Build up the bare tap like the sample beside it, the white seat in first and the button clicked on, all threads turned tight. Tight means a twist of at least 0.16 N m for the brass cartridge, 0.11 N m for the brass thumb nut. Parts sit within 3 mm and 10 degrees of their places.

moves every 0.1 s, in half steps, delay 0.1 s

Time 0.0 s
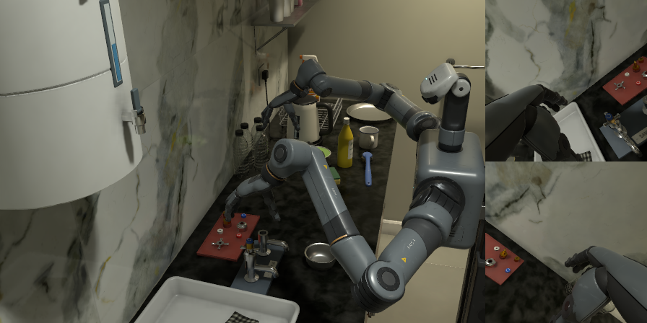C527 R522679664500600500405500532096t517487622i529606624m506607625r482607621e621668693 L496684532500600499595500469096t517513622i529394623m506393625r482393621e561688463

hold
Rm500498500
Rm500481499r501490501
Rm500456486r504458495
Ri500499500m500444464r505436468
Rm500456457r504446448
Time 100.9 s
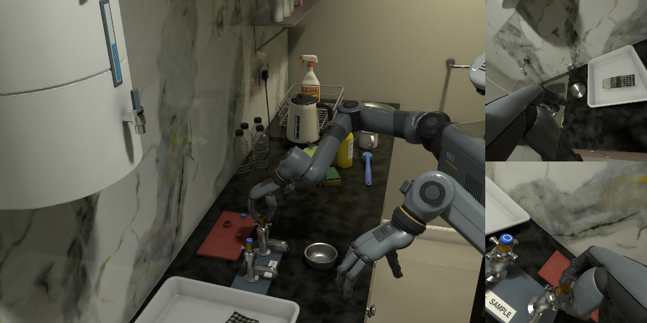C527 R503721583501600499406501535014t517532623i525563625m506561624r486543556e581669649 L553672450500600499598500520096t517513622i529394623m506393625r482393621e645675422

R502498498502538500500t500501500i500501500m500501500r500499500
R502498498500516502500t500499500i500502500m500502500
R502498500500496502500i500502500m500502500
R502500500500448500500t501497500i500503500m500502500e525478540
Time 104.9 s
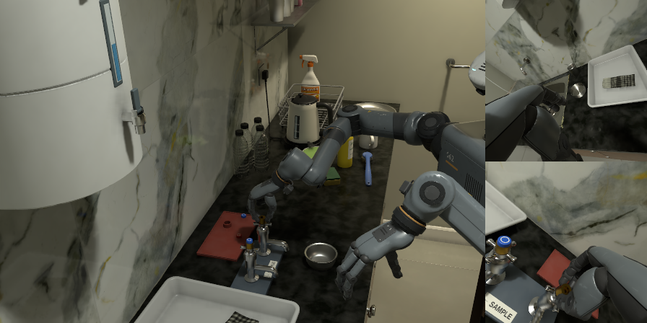C527 R502721583501600499408501540014t517532623i525562625m506563624r487541557e580672648 L553672450500600499598500520096t517513622i529394623m506393625r482393621e645675422

R502498500502532498500t501509497
Rt501508498m500495498r500502499
R504498502500502500500t500507498i500495498
Rm500496498
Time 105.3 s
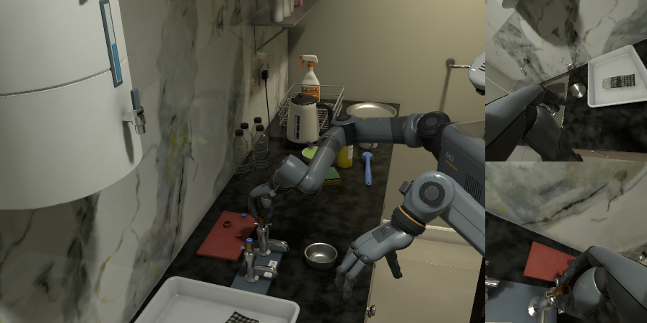C527 R502721583501600500426500567014t517532623i525562625m506563624r486542556e575675640 L553672450500600499598500520096t517513622i529394623m506393625r482393621e645675422

hold
R502498500500502500500t501508497i500494498
R502498500500506500500t501509497i499493498m500495498
R504498502500508500500t500506499i500496499m500497499e496492496
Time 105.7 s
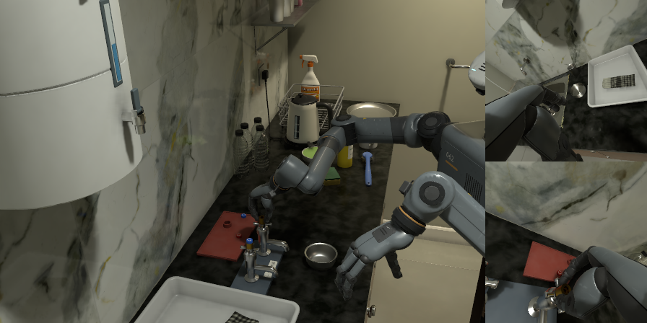C527 R502721583500600500427500568014t517532623i525562624m506563624r486543556e575675640 L553672450500600500598500520096t517513622i529394623m506393625r482393621e645675422

R504498502500508500500t500501500i500499500m500499500e496492496
Rt500499500i500501500m500501500e498500496
R502498500500502500500t500498500i500501500m500502500
R502500502500486500500t500498500i500502500m500502500
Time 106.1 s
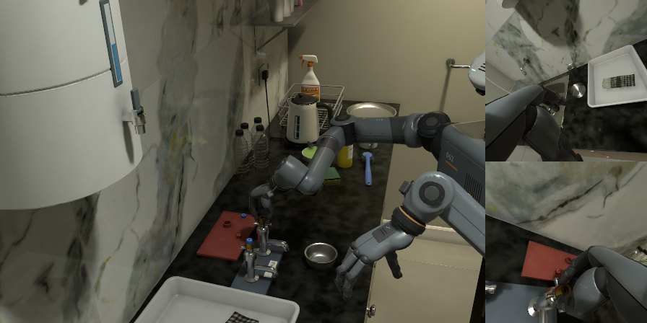C527 R502721583500600500430500572016t517531623i525563625m506564625r486543556e574675639 L553672450500600500598500520096t517513622i529394623m506393625r482393621e645675422

R502500502500444500500t500497500i500502500m500502500
R504500502500410500500t500492501i501508500m500507500r500499503
R504498502500398500500r500499505e553468570
R504498504500394500500t500494500r500499505
